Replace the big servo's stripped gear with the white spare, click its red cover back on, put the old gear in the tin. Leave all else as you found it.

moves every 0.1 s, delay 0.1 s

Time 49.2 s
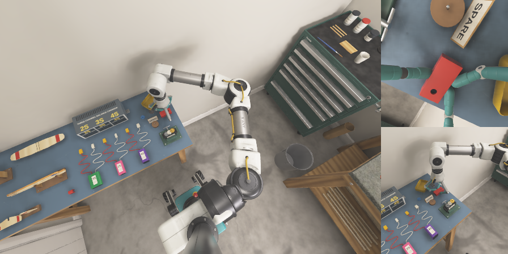C569 R461722356500600500454500589023t500474665i505513659m494513659e550653348

R501485496503499502500t500532480
R502475491507499505500i489479491m512479490
R504468483511500509500i489477488m512478487
R507466475514500512500
R510467466513500512500
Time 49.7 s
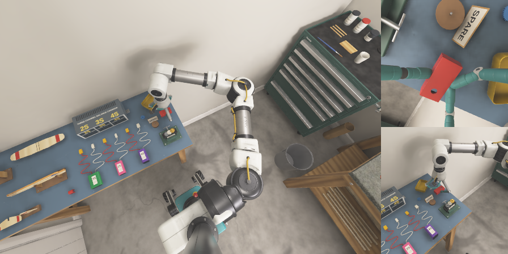C569 R462715354495600507454492588023t500474665i504513662m495513663e554650348

R512466457511500511500i490477488m511477487
R512468452504501505500
R511472450496501498500t500532479i491476488m510477487
R509479453489500491500e484488502
R507486458486500487500i492476488m509476487
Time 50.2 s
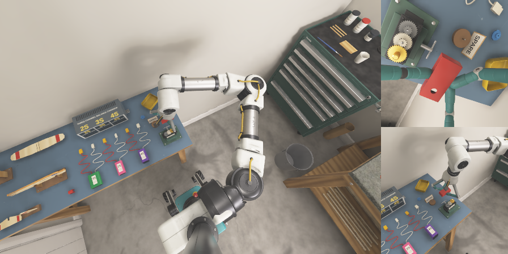C569 R465701338483597519457476587022t500474665i504513662m495513663e561645347

R506495465486500487500
R504505474489500489500t500533479i493476489m508476488
R503510483492500493500
R501507491496500496500i494475489m507476488
hold
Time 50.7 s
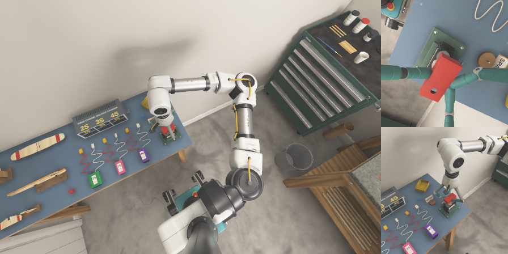C569 R469700323499600501455498589022t500474665i504513662m495512663e552644348

hold
hold
R500501499504500502500
R499504499508499504500
R500508499508499503500
